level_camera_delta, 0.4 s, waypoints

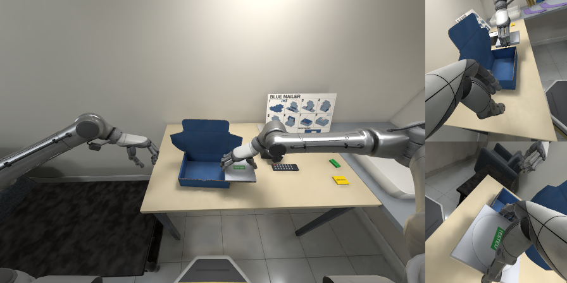R 123 551 368, 4 100 -1, -100 4 3, 104, tips 7 -22 128, 25 124 127, 6 124 128, -11 124 125. L -274 488 359, 12 97 -23, -89 0 -46, 29, tips 15 -28 134, 25 -73 135, 7 -73 135, -11 -74 132. Base. Head 0 45. Camera 666, 0 71 70, 100 0 0

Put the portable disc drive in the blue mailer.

R401499529501502500500t495534508i499480506m499487503r500493503 L500500500t500500500i500500500m500500500 B500500500
